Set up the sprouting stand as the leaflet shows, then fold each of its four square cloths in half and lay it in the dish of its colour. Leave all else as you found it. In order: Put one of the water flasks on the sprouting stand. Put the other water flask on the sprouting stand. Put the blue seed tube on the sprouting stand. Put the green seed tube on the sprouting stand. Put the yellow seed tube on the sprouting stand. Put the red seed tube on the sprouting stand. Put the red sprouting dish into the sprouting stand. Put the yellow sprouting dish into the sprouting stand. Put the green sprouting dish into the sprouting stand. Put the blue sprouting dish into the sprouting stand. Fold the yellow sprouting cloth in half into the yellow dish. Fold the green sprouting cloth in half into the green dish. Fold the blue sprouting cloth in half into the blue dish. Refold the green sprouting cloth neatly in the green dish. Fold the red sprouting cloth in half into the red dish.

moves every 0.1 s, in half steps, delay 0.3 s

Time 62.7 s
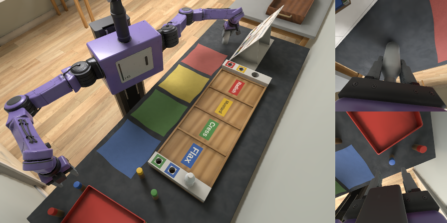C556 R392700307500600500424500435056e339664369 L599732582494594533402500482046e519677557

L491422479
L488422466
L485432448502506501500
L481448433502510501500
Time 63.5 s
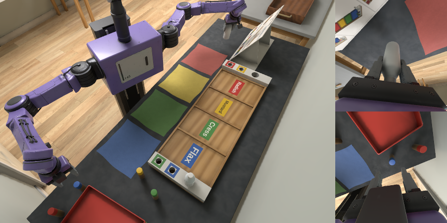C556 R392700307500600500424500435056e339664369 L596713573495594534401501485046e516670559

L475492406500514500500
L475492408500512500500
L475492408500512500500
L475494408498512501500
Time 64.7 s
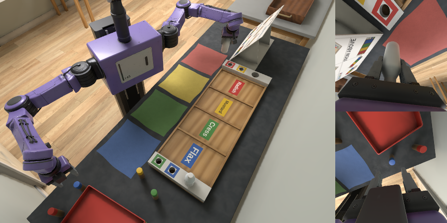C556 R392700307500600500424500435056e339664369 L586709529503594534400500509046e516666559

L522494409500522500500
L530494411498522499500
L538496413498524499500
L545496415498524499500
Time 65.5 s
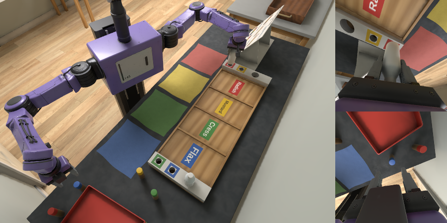C556 R392700307500600500424500435056e339664369 L593708500511594532405500532046e535665549

L578498446499520498500
L584500458499516498500
L590500472499514498500
L593502483501514498500
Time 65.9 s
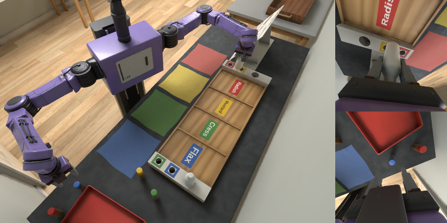C556 R392700307500600500424500435056e339664369 L604707488515594531411499545046e545665540

L595504492501512498500
L592508497501512498500
L576518502501510498500
L555530504
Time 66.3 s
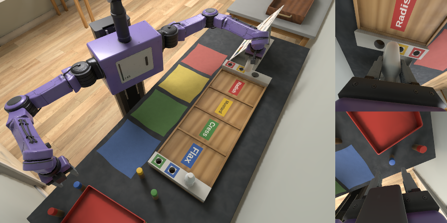C556 R392700307500600500424500435056e339664369 L618708483517594529415500552046e553665531

L532536504
L515532506
L505520503
hold
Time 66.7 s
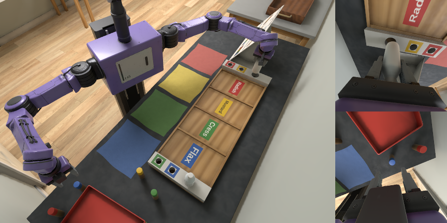C556 R392700307500600500424500435056e339664369 L630711483519594529417500556046e557666524

L499502502
hold
hold
hold
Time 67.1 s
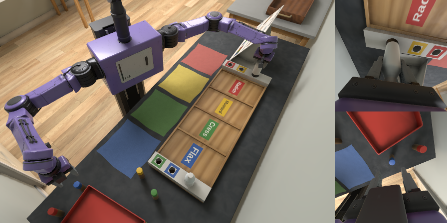C556 R392700307500600500424500435056e339664369 L631715483520594528418500557046e558666523

hold
L500500500
L501504498
L501508498498500501500
L502512499
L502512499
L501514498
L501514498
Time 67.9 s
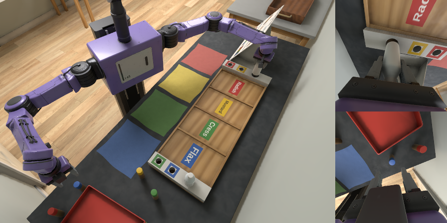C556 R392700307500600500424500435056e339664369 L631715483520594528418500557046e558666523

L500514500
L500514500
L500514500
L500514500
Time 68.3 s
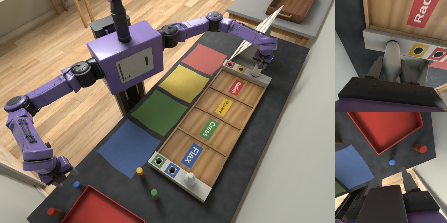C556 R392700307500600500424500435056e339664369 L632718483519594528418500557046e558667523

L500514500
L498514499
L498514499
L498514499
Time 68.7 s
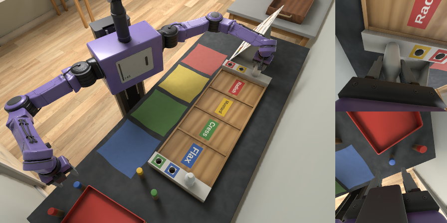C556 R392700307500600500424500435056e339664369 L632720483519594528418500557046e558667523

L500514500
L500514500
L500514500
L498514499
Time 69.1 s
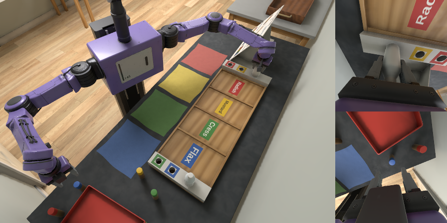C556 R392700307500600500424500435056e339664369 L632723483519594527418500557046e558667523

L498512499
L500512500
L500510500
hold
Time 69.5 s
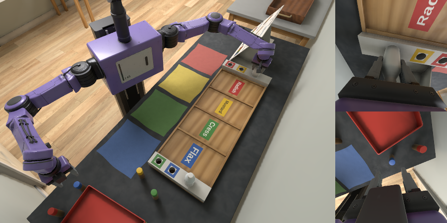C556 R392700307500600500424500435056e339664369 L632726483519594528418500557046e558667522

L500504500
hold
hold
hold
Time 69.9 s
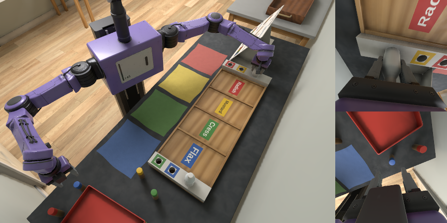C556 R392700307500600500424500435056e339664369 L632728483519594528418500557046e558668522

L500502500500500500522
hold
hold
hold
L498494499
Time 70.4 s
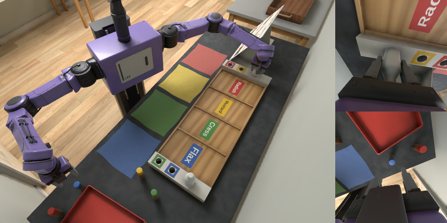C556 R392700307500600500424500435056e339664369 L632728483519594528418500557066e558668522

L495482495
L493468488
L489450480
L482438473
L472430466
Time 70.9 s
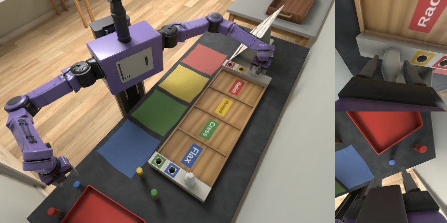C556 R392700307500600500424500435056e339664369 L632727483519594528418500557068e558667522

L461434459499500502500
L449444451497496503500
L438456446495494505500
L430466444495492505500
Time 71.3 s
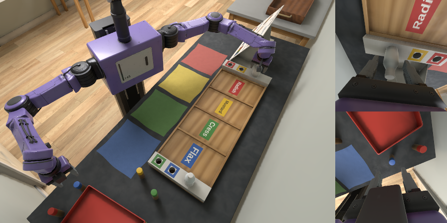C556 R392700307500600500424500435056e339664369 L629718479519594527418500557068e558667522

L426474445495492505500
L424478445495492505500
L425482447495494505500
L432482451495494505500
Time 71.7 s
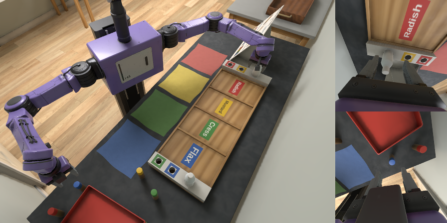C556 R392700307500600500424500435056e339664369 L620710471517595526416501555068e558666522

L443486458
L457490468497496503500
L471492478
L482496489
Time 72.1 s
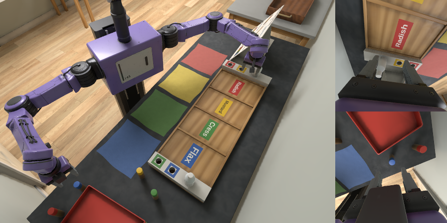C556 R392700307500600500424500435056e339664369 L608706462515596523414501552068e558665521

hold
hold
L500500500
hold
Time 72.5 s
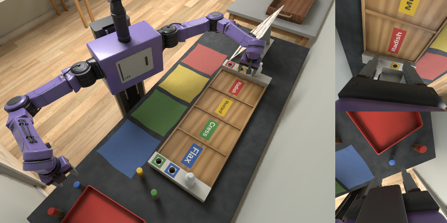C556 R392700307500600500424500435056e339664369 L602705458513597522414500550068e559665520

hold
R500506500
R498516499
R498530501
R496542501500500500497
R494552500
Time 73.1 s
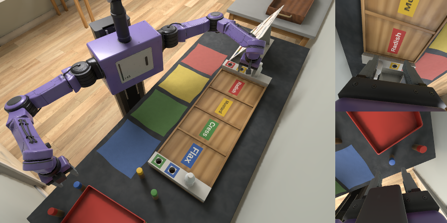C556 R392700307500600500424500435056e339664369 L602705458513597522414500550068e559665520

R494560500
R494562500
R496564501
R496564501
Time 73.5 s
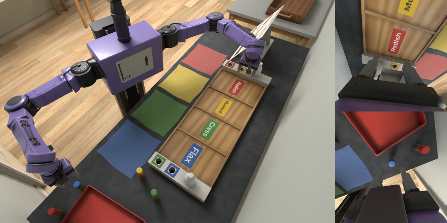C556 R391706307499600500424500435053e338665370 L602705458513597522414500550068e559665520

R498564501499500498496
R498564501
R499562502
R500558500500500500500
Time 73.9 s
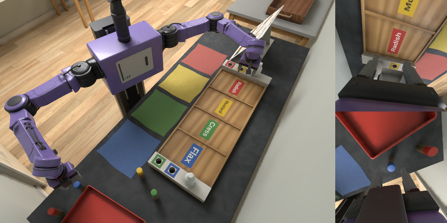C556 R390716307499600500424500435053e337666371 L602705458513597522414500550068e559665520

R500552500
R500542500
R500530500
R500518500
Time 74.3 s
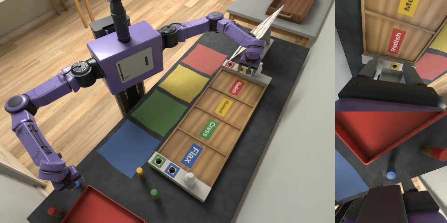C556 R390726307500600500424500435049e337667372 L602705458513597522414500550068e559665520

hold
R500502500
hold
R500500500500500500460
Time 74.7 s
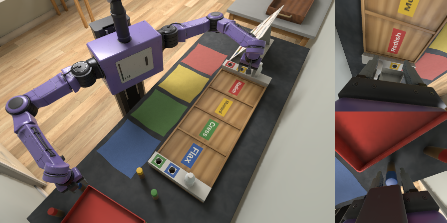C556 R390732307500600500424500435049e337667371 L602705458513597522414500550068e559665520

R500500500500500500460
R500500500500500500472
hold
hold
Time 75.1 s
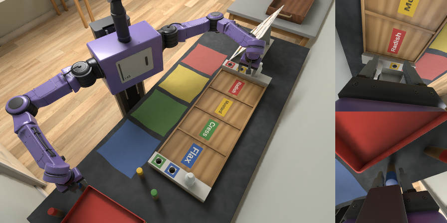C556 R390732307500600500424500435028e337667371 L602705458513597522414500550068e559665520

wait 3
R500486500
R500468500
R500444500
R499428502
R500412500
R500404500
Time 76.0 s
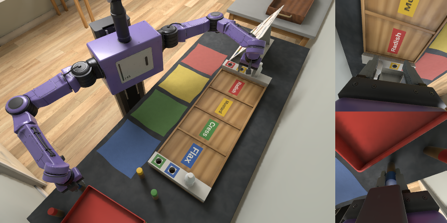C556 R390731307500600500424500435027e337667372 L602705458513597522414500550068e559665520

R500400500
R504400501
R516402502
R533410507
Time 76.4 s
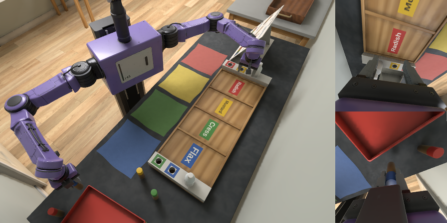C556 R390718307500600500424500435027e337666372 L602705458513597522414500550068e559665520

R557432511
R579456515
R592478518e542496459
R599492518e546500460
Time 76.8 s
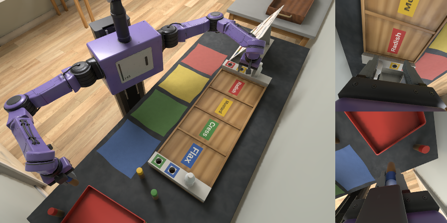C556 R392702307500600500424500435027e339665370 L602705458513597522414500550068e559665520

R600498520
R600502520
R602502521
R600502520
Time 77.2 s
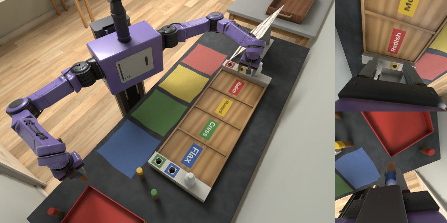C556 R405696310500600500424500435027e345663364 L602705458513597522414500550068e559665520

R602500521
R600502520e565498466
R600500520
R600502520
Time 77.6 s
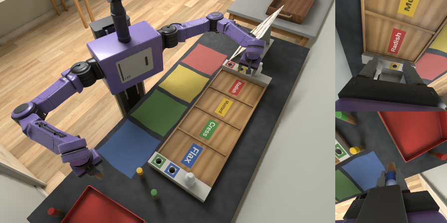C556 R422697313500600500424500435027e354662358 L602705458513597522414500550068e559665520

R601502518
R601502518
R600502520e582496478
R600500520
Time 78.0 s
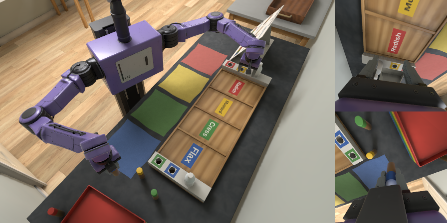C556 R438697316500600500424500435027e365662352 L602705458513597522414500550068e559665520

R600500520
R600500520
R600502520e588496494
R600502520e589498499
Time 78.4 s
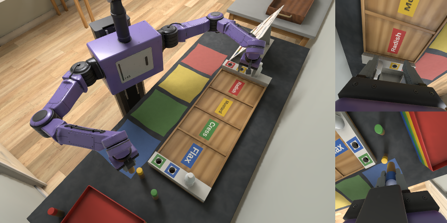C556 R454697319499600500424500435027e378660348 L602705458513597522414500550068e559665520

R600502520e590502503
R600502520e593500508
R598510520
R595522517
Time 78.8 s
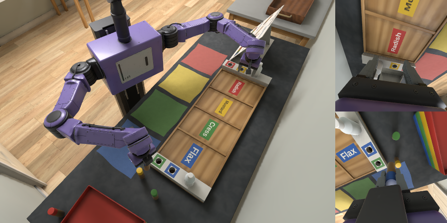C556 R470698323499600500424500435027e392659347 L602705458513597522414500550068e559665520

R579546513
R562566508
R538576504e533542507
R522574502e514544504
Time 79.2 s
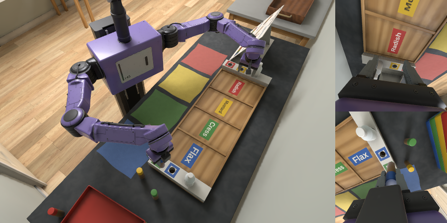C556 R487699326500600501424500435027e408659349 L602705458513597522414500550068e559665520

R508562500
R504546501
R502526501
hold
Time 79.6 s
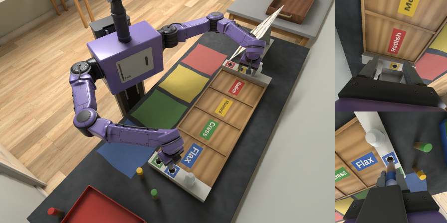C556 R495710327500600500424500435027e415664351 L602705458513597522414500550068e559665520

hold
hold
hold
R500502500500502500500
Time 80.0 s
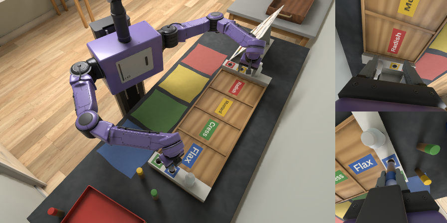C556 R496716327500600500424500435027e415667351 L602705458513597522414500550068e559665520

R500504500
R500508500
R500510500
R498514499
R498514499
R498516499
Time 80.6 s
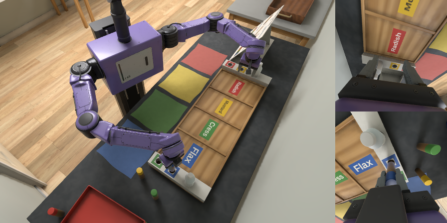C556 R496716327500600500423500436027e415667351 L602705458513597522414500550068e559665520

R500514500
R500516500
R500514500
R500516500
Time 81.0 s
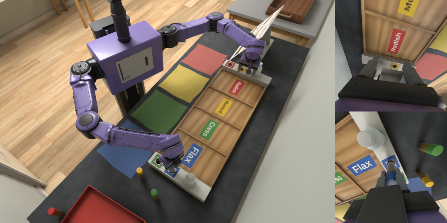C556 R496719327500600500423500436027e415668351 L602705458513597522414500550068e559665520

R500514500
R500516500
R500514500e498514501
R500516500
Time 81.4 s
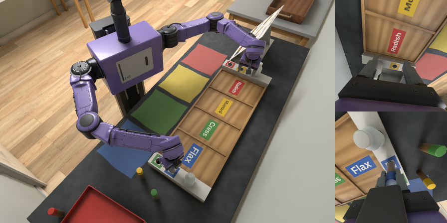C556 R496721327500600500423500436027e415669351 L602705458513597522414500550068e559665520

R500514500
R500514500
R500514500
R500516500
